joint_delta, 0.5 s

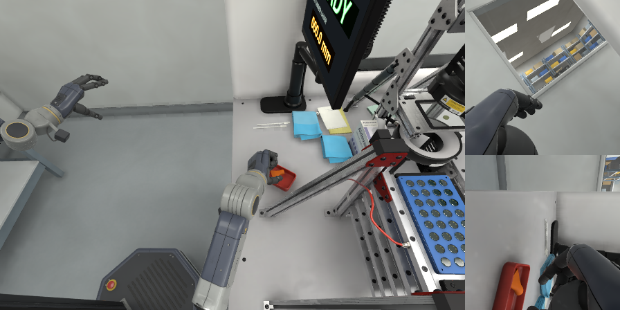R joints 40 40 -61 89 29 -49 -53, 638 -164 61, 67 -32 -67, 43 90 0, 19, tips 15 23 125, 15 70 126, 7 43 74, -10 41 66, -21 39 60. L joints 102 102 -134 139 -40 -62 128, 398 379 178, 67 23 -71, -67 -24 -71, 96, tips 15 12 123, 21 -106 124, 4 -106 125, -13 -107 122, -28 -104 102. Torso joints 524. Camera 339 -355 666, 34 45 -83, 72 -69 -8

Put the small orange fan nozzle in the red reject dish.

R494512516640471362570505t500496500i500503500m500500500r500500500l500500500 L499500500500501500500500
